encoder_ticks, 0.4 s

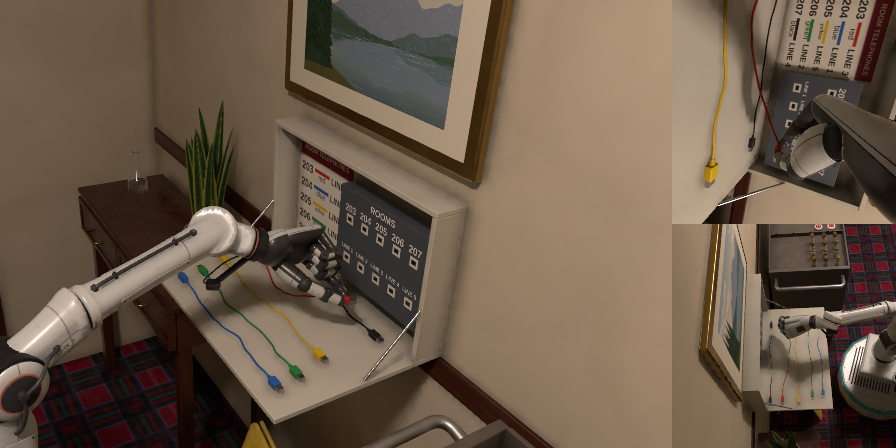R joints -34 -3 84 -50 50 -42, 651 231 106, 70 -48 -53, 56 83 0, 0, tips 20 51 176, 23 80 178, 9 64 89, -15 61 79, -31 59 72. Torso joints 189. Base. Camera 298 -845 821, 27 86 -44, 96 -26 7
1656,2011,3003,1474,2620,1573,0,20,51,176,23,80,178,9,64,89,-15,61,79,-31,59,72,189,0,0,2048

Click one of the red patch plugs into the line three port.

1751,1974,3029,1909,2514,1161,0,28,81,164,29,49,164,9,64,89,-15,62,79,-30,59,73,189,0,0,2048
